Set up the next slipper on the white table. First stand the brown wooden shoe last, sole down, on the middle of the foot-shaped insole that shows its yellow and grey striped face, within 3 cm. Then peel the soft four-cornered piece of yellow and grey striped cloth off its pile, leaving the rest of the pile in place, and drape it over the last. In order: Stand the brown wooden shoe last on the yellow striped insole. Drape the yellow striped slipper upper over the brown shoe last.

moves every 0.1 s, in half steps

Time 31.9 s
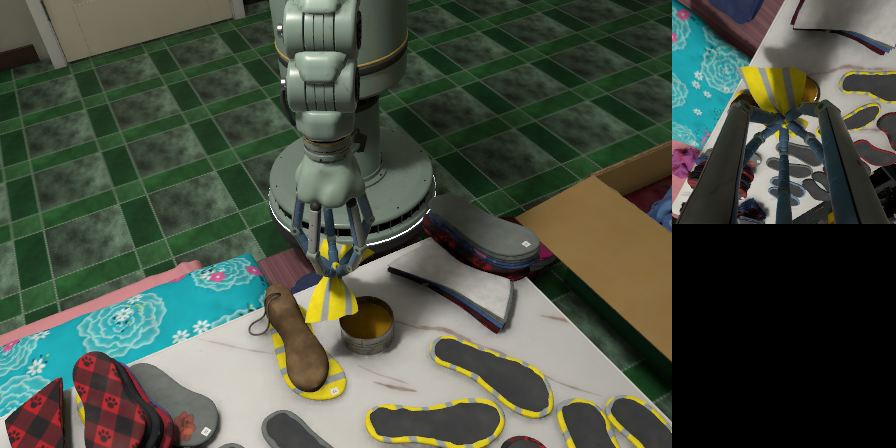C543 R488664402497600491512491401007t500492689i512496689m506508691r494509691l492498691e496555451

R442502479496536502500
R442502477494536501500
R444504477494534499500
R452528482496530500500
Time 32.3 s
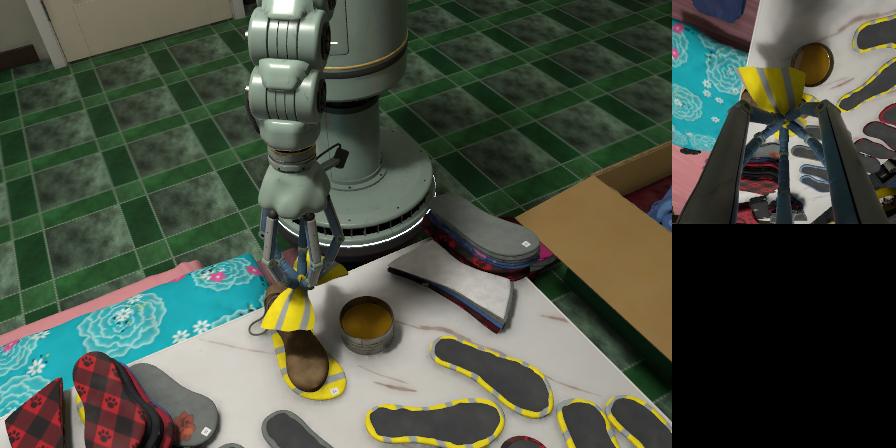C543 R476664397495599489486488402006t500492689i512496689m506508691r494508691l493498691e490562451

R461556487498522502500e471564493
R481572494498512502500e473560491
R494572497498504500500e474556495
R502560500e480546500
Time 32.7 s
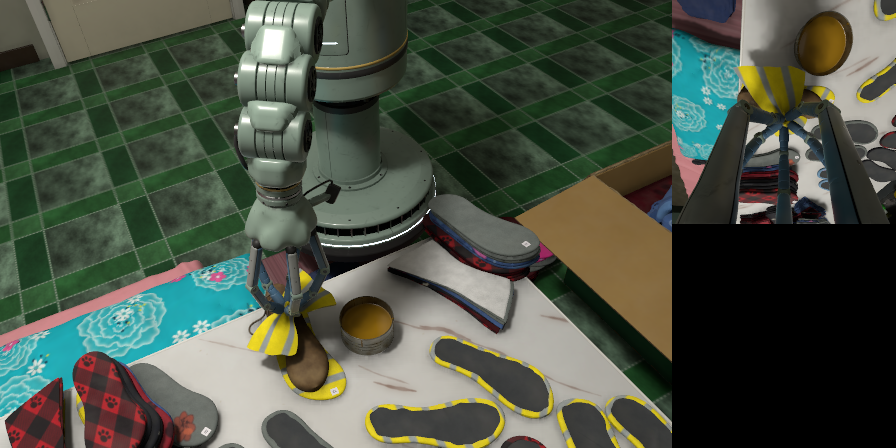C543 R470678395493599489476488404006t500492689i512496689m506508691r494508691l493498691e485576450

R498542502498500498500e483530504
R500520498e490514503
hold
hold
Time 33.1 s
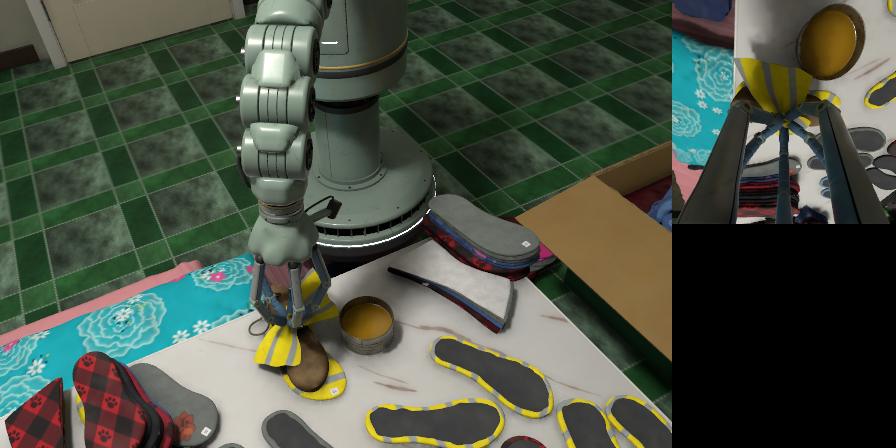C543 R470683396493599489475487404006t500492689i512496689m506508691r494508691l493498691e483581450

hold
R500496500t500526486i462512478m474464474r525465475l540513474
R500494500t500506495i483505491m488484488r511485489l517505488
R500492500t500477501i515495500m510514499r490514499l482494499
